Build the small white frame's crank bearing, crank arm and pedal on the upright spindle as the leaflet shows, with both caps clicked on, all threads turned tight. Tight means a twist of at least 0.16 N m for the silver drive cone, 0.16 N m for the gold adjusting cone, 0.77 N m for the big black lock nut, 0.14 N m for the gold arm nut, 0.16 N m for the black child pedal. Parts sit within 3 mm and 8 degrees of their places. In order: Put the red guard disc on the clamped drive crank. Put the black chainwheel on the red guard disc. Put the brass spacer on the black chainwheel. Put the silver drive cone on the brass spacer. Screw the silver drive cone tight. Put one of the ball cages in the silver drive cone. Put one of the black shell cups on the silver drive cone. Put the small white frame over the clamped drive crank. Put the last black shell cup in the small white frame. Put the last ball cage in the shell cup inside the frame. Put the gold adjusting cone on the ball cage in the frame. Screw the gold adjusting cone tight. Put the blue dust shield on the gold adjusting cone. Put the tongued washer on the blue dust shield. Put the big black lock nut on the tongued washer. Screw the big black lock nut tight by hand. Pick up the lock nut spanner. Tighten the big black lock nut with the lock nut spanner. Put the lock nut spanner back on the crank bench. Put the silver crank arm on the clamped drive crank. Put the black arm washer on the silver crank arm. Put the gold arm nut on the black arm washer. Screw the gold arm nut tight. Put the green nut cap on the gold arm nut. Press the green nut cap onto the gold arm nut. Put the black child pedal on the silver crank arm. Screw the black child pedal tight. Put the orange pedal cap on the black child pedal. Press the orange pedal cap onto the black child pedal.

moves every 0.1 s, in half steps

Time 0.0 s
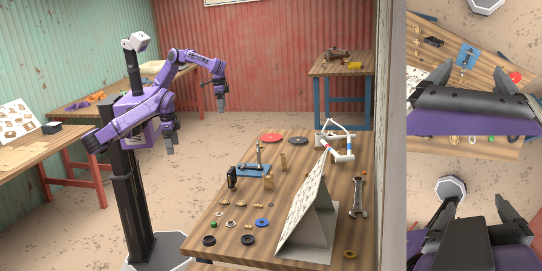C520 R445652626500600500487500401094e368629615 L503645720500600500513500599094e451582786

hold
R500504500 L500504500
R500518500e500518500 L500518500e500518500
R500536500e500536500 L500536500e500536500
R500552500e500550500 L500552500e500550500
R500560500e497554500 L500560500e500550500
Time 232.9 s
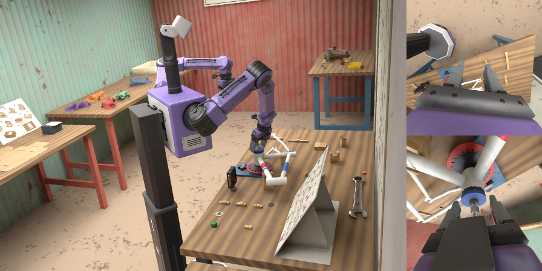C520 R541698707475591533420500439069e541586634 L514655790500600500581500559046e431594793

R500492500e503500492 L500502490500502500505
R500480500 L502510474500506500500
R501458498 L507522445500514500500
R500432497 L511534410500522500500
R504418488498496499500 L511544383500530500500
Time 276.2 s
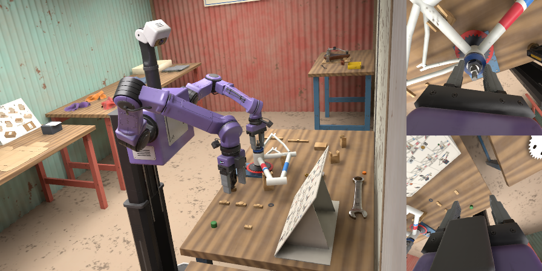C520 R503664548500600500429500430069e429569545 L542697705500600500416500445044e495621772

L500500497500476500500
L500500500500446500500
L500500500500412500500
L500500500500386500500
L500500500500372500500
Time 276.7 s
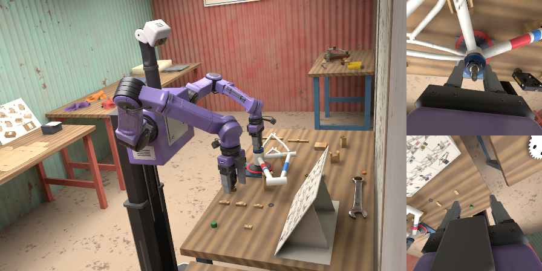C520 R503664548500600500429500430069e429569545 L543697705500600500462500407044e495620771

L500500500500366500500
L500498500500364500500e499500502
L500498500500362500500e499500502
L498500499500362500500
L498500499500362500500e503498500
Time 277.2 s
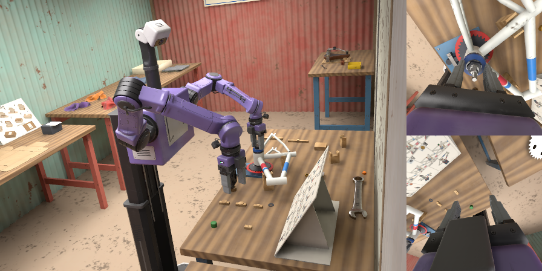C520 R503664548500600500429500430069e429569545 L542697705500600500565500424044e496619771

L500500500502364501500e502504501
Re502498501 L499500502500364500500
L500500500500364500500e498502503
L500500500500364500500
L499500502500362500500
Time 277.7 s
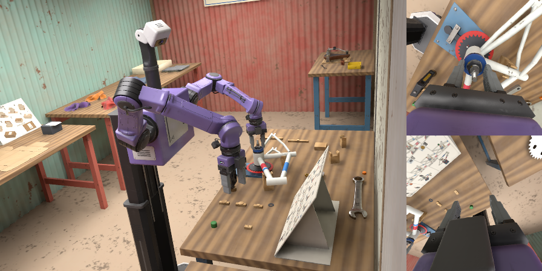C520 R503664548500600500429500430069e429569545 L542697705500600500597500524044e496620771

L500498500500362500500
L500498500500362500500e502500501
L500500500500366500500
L500500500500370500500
L500500500500388500500e502500501
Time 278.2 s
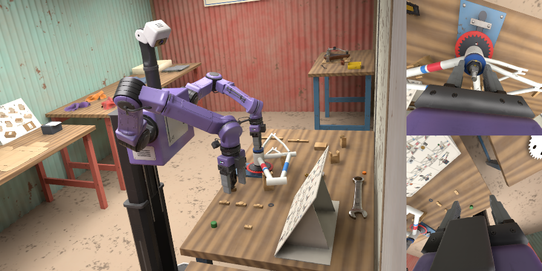C520 R503664548500600500429500430069e429569546 L542697705500600500534500594044e496619771

L500500500500416500500
L500500500500450500500
L500500500500476500500
L500500500500494500460
L500500500500500500460
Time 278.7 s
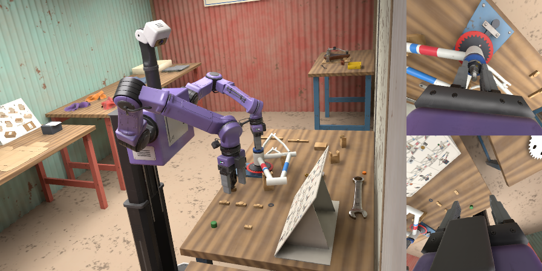C520 R503664548500600500429500430069e429569546 L542697705500600500494500600029e496619771

L500500500500500500471
hold
L500500500500510500500
L500500500500526500500
L500500500500554500500
L500500500500588500500
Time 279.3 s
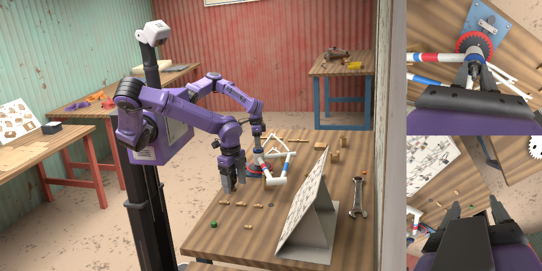C520 R503664548500600500429500430069e429569546 L542697705500600500509500600029e496619771

L500500500500614500500
L500500500500628500500
L500500500500634500500
L500500500500638500500
L500500500500638500500
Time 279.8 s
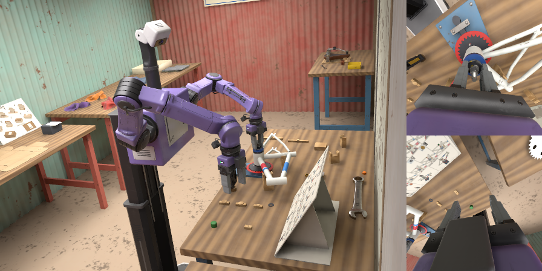C520 R503664548500600500429500430069e429569546 L543697705500600500593500537029e496620771

L500500500500638500500
L500500500500636500500
L498500499500636500500
L498500499500638500500
L498500499500638500500
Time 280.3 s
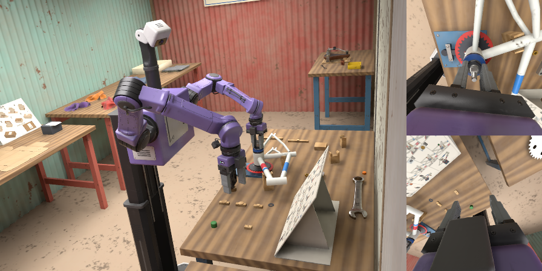C520 R503664548500600500429500430069e429569546 L543697705500600500575500434029e495621771

L498500499500638500500
L497500500500638500500
L497500500500638500500
L497500500500638500500
L497500500500636500500
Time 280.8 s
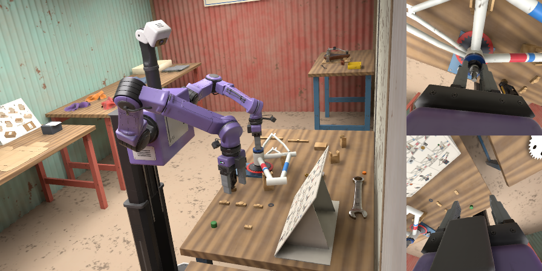C520 R503664548500600500429500430069e429569545 L543697705500600500476500403029e495621772

L497500500500632500500
L497500500500614500500
L499500502500586500500
L499500502500554500500
hold
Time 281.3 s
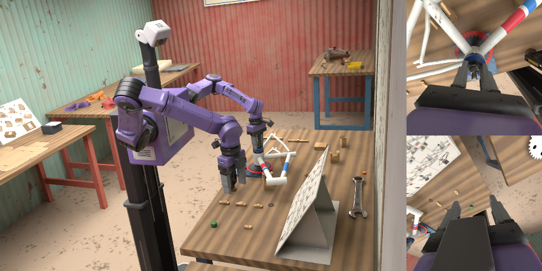C520 R503664548500600500429500430069e429569546 L543697705500600500420500440029e495622772

hold
hold
L499500502500506500515
hold
hold
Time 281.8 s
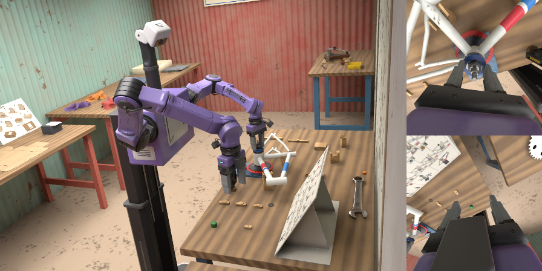C520 R503664548500600500429500430069e429569546 L542697705500600500418500443044e495622772

hold
R501500498500502500479 L500498497
R502498491500512500500 L500486497
R500494480500526500500 L500470500
R501488463500548500500 L502444501
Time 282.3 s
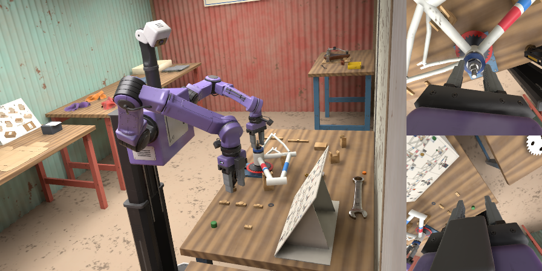C520 R503663546500600500422500438048e429568546 L543693705500600499418500443044e494623772

R502484448500568500500 L503426502500496500500
R506480436500584500500e512486517 L516434502502476501500
R507480432500592500500e515488517 L534458506502452501500
R506482429500594500500e518490516 L554492508502426501500
R506482429500592500500e521492519 L566514510500410500500e538430474
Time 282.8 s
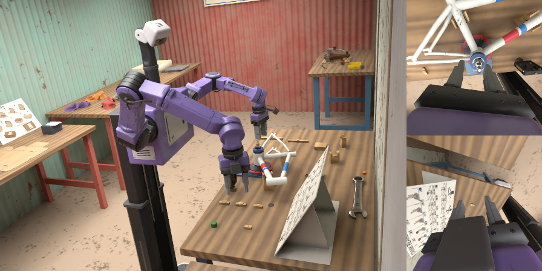C520 R504659531500600500400500502048e432565550 L549684706500600500441500419044e496618771

R507480432500590500500e524494518 L573526513500400500500e545432464
R505480438500584500500e525498517 L573528513500398500500e546442460
R502486451500566500500e521500511 L573528513501400498500
R501490466497544500500e515500507 L568526509501408498500
R502496481497524500500e509500504 L554520508500428497500
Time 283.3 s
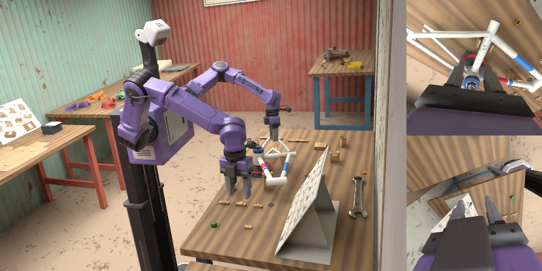C520 R505655519500600500416500554048e437565553 L566690709499600500515500401044e507604761

R500498493e503500502 L536514505500450497500
Re502500501 L519508505498474499500
L506504502500490500500
hold
hold
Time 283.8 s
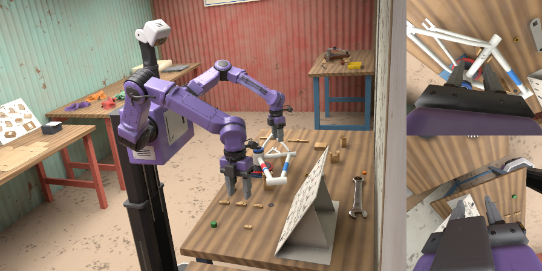C520 R505655519500600499417500556048e437565553 L569691710500600500531500405044e510602758

hold
hold
B500500501
B496500508
B488500523
R499498502 L496498505 B479499540
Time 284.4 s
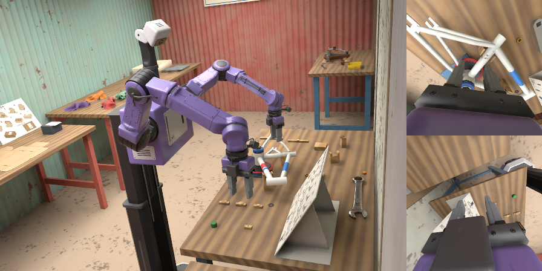C520 R507656521500600500415500553048e438565555 L567692714499600501534501406044e505602761

R495494506 B472499554
R496492509 B467498563
L496498505 B463498569
R500500500 B462498571
R500502497 L498498499500498500500 B464498568
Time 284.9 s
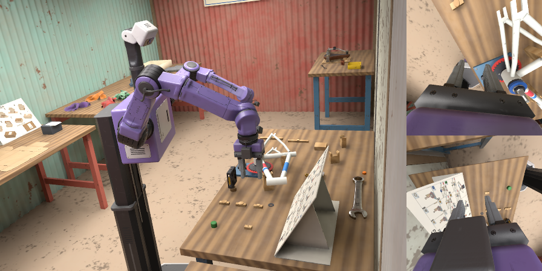C520 R518655547500600499406500535048e445565566 L536691748500600500552500415044e461602783

B467498563
L500500497 B472498553
B479499539
R502502497 L505502496 B487499523
R505504494 B497500507
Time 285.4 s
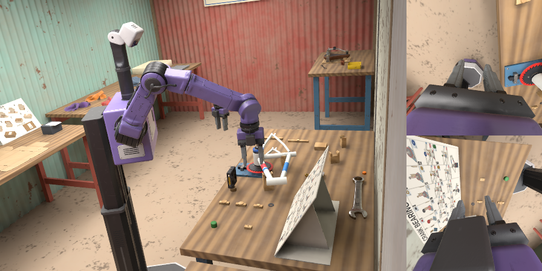C520 R523655574500600499401500515048e448565576 L500691774500600500569500428044e426603792

R503506492502500501500 L509500494502502501500 B508500498
B521499495
B533499494
B544499494
R509502502 B553500493
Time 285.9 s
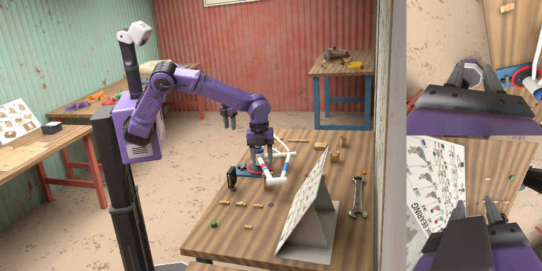C520 R533655571500600500401500517048e458565575 L515691771500600500567500426044e442602791

B560499491
B563499488
B565499488
B563499490
B560499490
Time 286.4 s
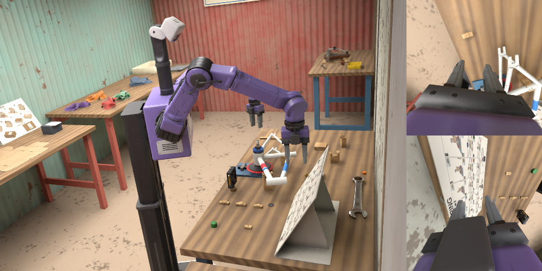C520 R564655565500600500402500521048e488565573 L554691767500600500564501423044e480602790

B553500491
B544500493
B533500493
B521500494
B509500499
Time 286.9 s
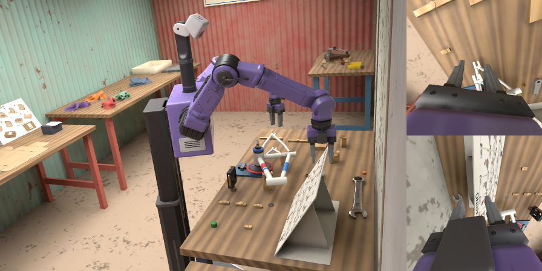C520 R583656562499600500403499523048e507565571 L578692763499600500562501421044e505602788

B503500508
B504500522
R499498504 L496500502 B508500539
L502504504 B511500553
B513501563
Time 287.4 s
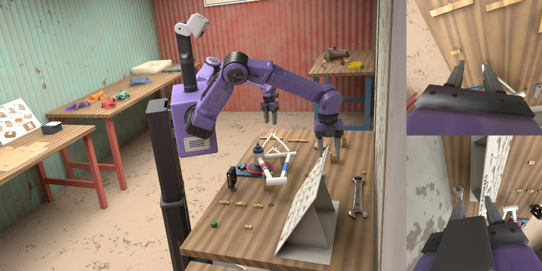C520 R592655572500600500401500516048e520565577 L571691772500600500568500427044e495602793

R504500505 L502502504 B514501569
R498498503 B514501571
L494498501 B514501569
B513501562
B511501551
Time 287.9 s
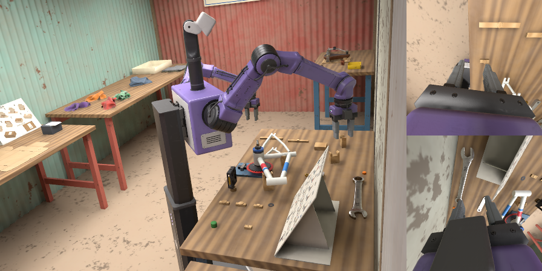C520 R620655614500600500401500488048e546565596 L545691801500600500585500448044e469602799

B508500537
R499500494 L502498497 B504500521
hold
R496498492 L501496496
hold
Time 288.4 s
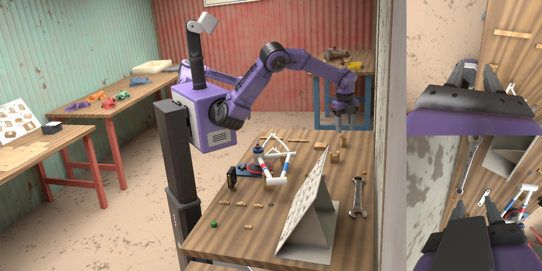C520 R626655626500600500402500481048e553565603 L537691807500600500589500454044e461602799

hold
L502502501
hold
hold
hold
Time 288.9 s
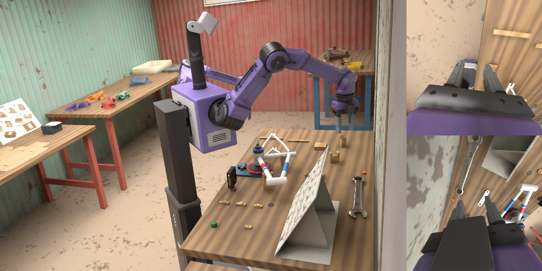C520 R626655625500600500402500481048e553565603 L538691807500600500589500454044e462602799

hold
hold
hold
R504514498500504500500
R506534495500510500500
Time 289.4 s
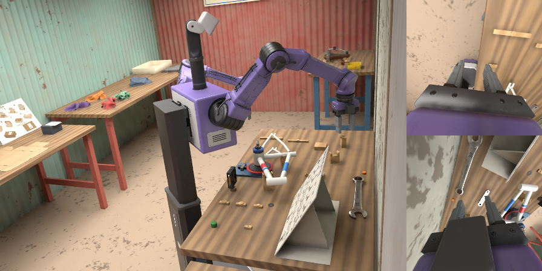C520 R626655625500600500402500481048e553565603 L538691807500600500589500454044e462602799

R514566488500522500500
R519594485500530500500
R525614481500536500500
R526622482500538500500e556560515
R526624479501540498500
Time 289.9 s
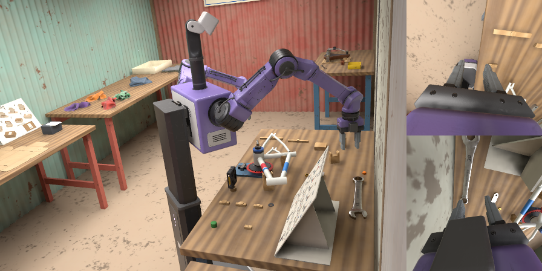C520 R630677622499600500400499505048e563574607 L538691807500600500589500454044e461602799

R526626479501540498500
R526622479500540497500
R525614481500536497500
R518588486500528497500
R512560491501520498500
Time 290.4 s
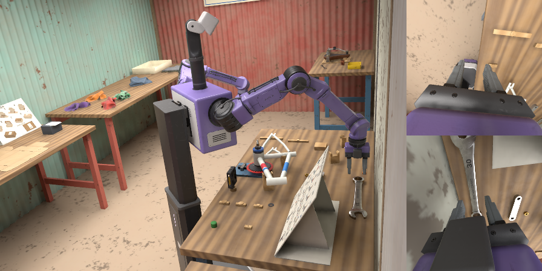C520 R636704618500600500406500534048e575592611 L538691807500600500589500454044e461602799

R505530496
hold
hold
hold
hold
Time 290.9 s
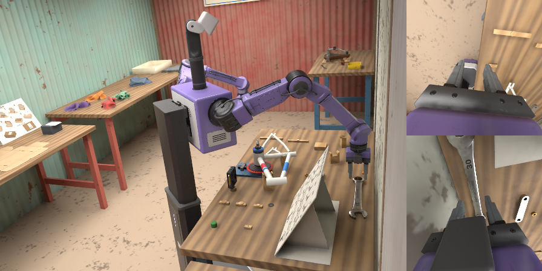C520 R636707617500600500408500538048e576595611 L538691807500600500589500454044e462602799

R501510498
R500524500
R500546500
R502564501e516550502
R500576500498502499500e517560501
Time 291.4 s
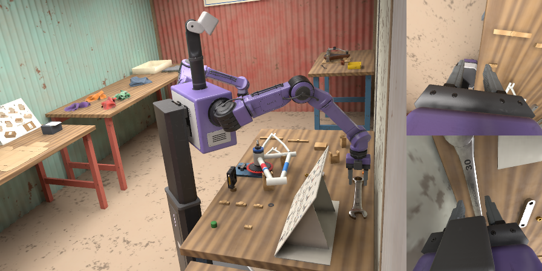C520 R637717617500600500407500538048e578600612 L538691807500600500589500454044e462602799

R501576498e515562504
R500566500
R500554500500500500500
R500538500
R500526500
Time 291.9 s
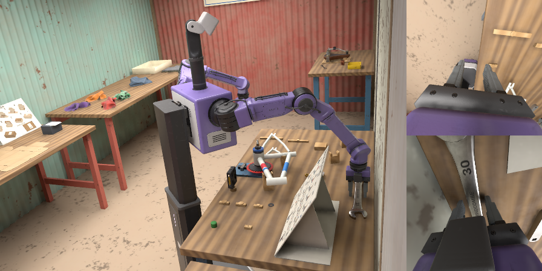C520 R637730617500600499408500539048e580613613 L538691807500600500589500454044e461602799

R500514500
hold
hold
R500500500500500500460
R500500500500500500460
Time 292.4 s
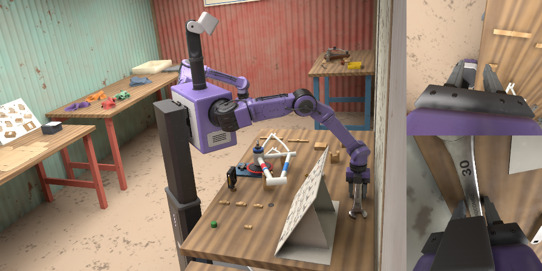C520 R637731617500600500408500539031e580614613 L538691807500600500589500454044e461602799

R500500500500500500460
R500500500500500500490
R500500500500500500490
R500500500500500500490
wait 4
R500490500
R500474500
R503448500
R500426500
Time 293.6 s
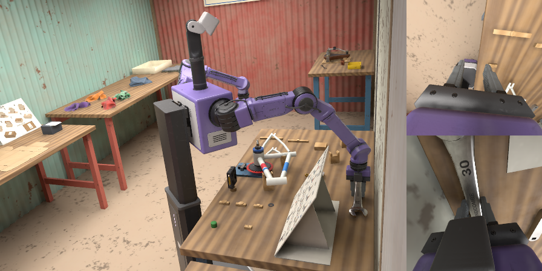C520 R637728617500600500408500539031e580611613 L538691807499600500589501454044e461602799

R499408502
R496404505
R489402517
R479404537
R467402563500496500500e466416522
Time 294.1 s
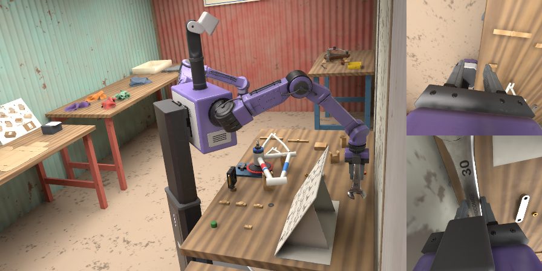C520 R636709619500600500408500539031e575593613 L538691807499600500589501454044e462602799

R456406580500490500500e461420528
R454422583500474500500e462432526
R456442577499454502500e470452520
R465466566499430502500e482472507
R469484557499412502500e492488497
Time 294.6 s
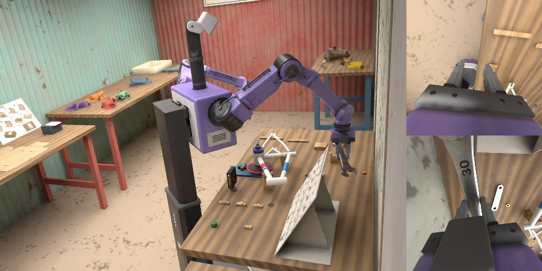C520 R626691638500600499401500512031e567579618 L538691807500600500589500454044e462602799

R473494552500404500500e499496489
R472496549500402500500
R472494549500402500500
R471496551500400500500
R471496551500400500500e507510485
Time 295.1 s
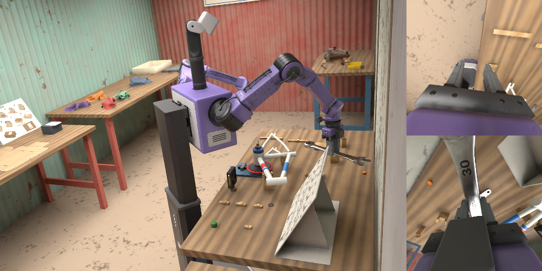C520 R620691649501600500423500436031e567579616 L538691807500600500589500454044e462602799

R472498549500402500500
R474496548500402500500
R474496548500402500500
R472496549500402500500e512520491
R472496549500402500500
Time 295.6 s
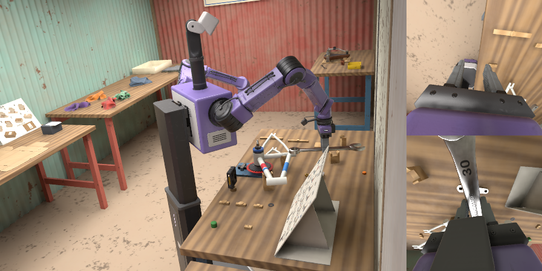C520 R614691661500600500494500400031e570582613 L538691807500600500589500454044e462602799

R472496549500400500500
R474498548500400500500
R472498549500400500500e514524501
R472496549500400500500e514526501
R472496549500400500500e515528504
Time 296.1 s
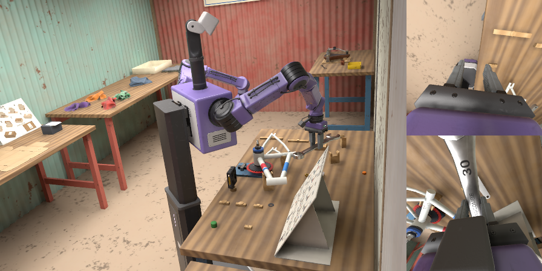C520 R607691673500600500570500429031e573588613 L538691807500600500589500454044e462602799

R474498548501402498500
R474498548501402498500
R474500548501400498500
R472502549500400500500e513534515
R474506548500400500500
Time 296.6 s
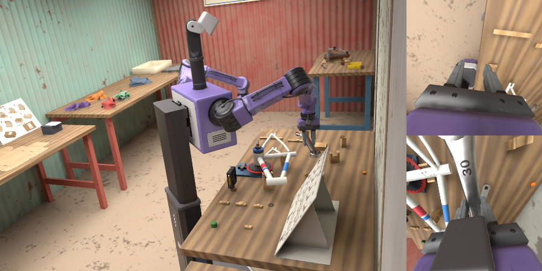C520 R601691684500600500600500504031e576594616 L538691807500600500589500454044e462602799

R474508548502400501500
R474510548502400501500
R474510548502400501500e511540526
R475512546501400498500
R475514546503402500500
